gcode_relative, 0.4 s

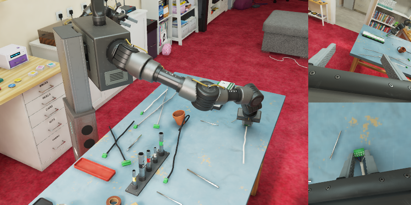R 621 -500 20, 37 36 -86, 69 -72 0, 25. L 436 465 327, 62 -73 -29, -75 -66 6, 110. Base. Camera -430 -1436 966, 40 75 -52, 88 -48 -2

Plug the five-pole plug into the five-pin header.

T1 G91 G1 X-5.2 Y-5.2 Z53.2 A0.0 B0.0 C0.0 S0.3
